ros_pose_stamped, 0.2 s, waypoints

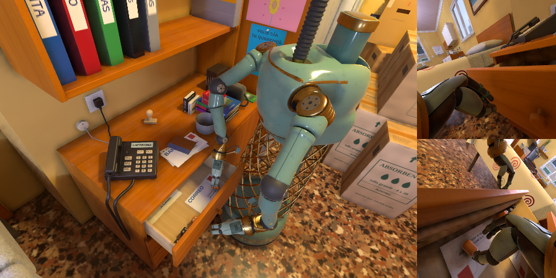R 269 40 71, -5 -11 -99, 42 90 -12, 37, tips 13 14 104, 18 64 105, 4 64 105. L 315 261 87, 41 -41 -82, -90 -32 -29, 5, tips 13 -30 105, 18 -48 106, 4 -49 106. Camera 457 605 874, -17 -71 -68, -98 16 7
right_pose: {position: {x: 0.2686, y: 0.0396, z: 0.0715}, orientation: {x: -0.214, y: -0.975, z: 0.058, w: 0.012}}
right_gripper: {position: 0.0373}
right_thumb: {thumb_x: 0.0126, thumb_y: 0.0141, thumb_z: 0.1043}
right_index: {index_x: 0.0178, index_y: 0.0640, index_z: 0.1052}
right_middle: {middle_x: 0.0036, middle_y: 0.0641, middle_z: 0.1053}
left_pose: {position: {x: 0.3152, y: 0.2608, z: 0.0872}, orientation: {x: 0.755, y: -0.581, z: 0.301, w: 0.041}}
left_gripper: {position: 0.0054}
left_thumb: {thumb_x: 0.0128, thumb_y: -0.0304, thumb_z: 0.1046}
left_index: {index_x: 0.0178, index_y: -0.0483, index_z: 0.1056}
left_middle: {middle_x: 0.0036, middle_y: -0.0486, middle_z: 0.1056}

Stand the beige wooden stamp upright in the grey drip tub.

right_pose: {position: {x: 0.2692, y: 0.0379, z: 0.1241}, orientation: {x: -0.216, y: -0.974, z: 0.059, w: 0.012}}
right_gripper: {position: 0.0384}
right_thumb: {thumb_x: 0.0126, thumb_y: 0.0121, thumb_z: 0.1043}
right_index: {index_x: 0.0177, index_y: 0.0660, index_z: 0.1052}
right_middle: {middle_x: 0.0036, middle_y: 0.0661, middle_z: 0.1053}
left_pose: {position: {x: 0.3153, y: 0.2608, z: 0.0874}, orientation: {x: 0.755, y: -0.581, z: 0.301, w: 0.041}}
left_gripper: {position: 0.0051}
left_thumb: {thumb_x: 0.0128, thumb_y: -0.0306, thumb_z: 0.1047}
left_index: {index_x: 0.0178, index_y: -0.0479, index_z: 0.1059}
left_middle: {middle_x: 0.0036, middle_y: -0.0483, middle_z: 0.1056}
